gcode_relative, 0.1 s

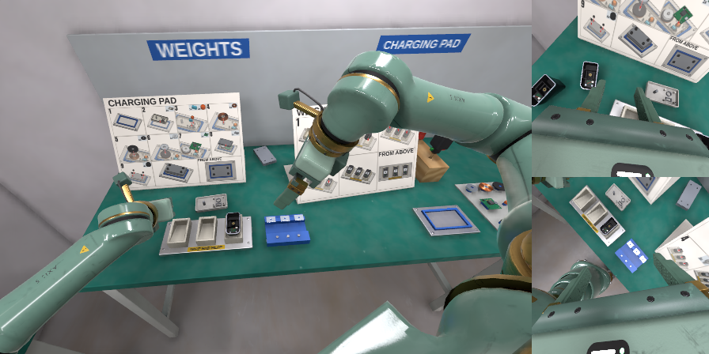R 384 -231 268, 36 18 -91, 60 -79 8, 110. L 606 38 102, 75 -16 -65, -22 -97 -1, 52. Base. Head -29 44. Camera 139 -39 576, 63 -34 -70, -48 -88 0

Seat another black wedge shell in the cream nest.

T2 G91 G1 X11.4 Y16.0 Z-2.1 A-0.5 B-1.7 C1.0 S56.8
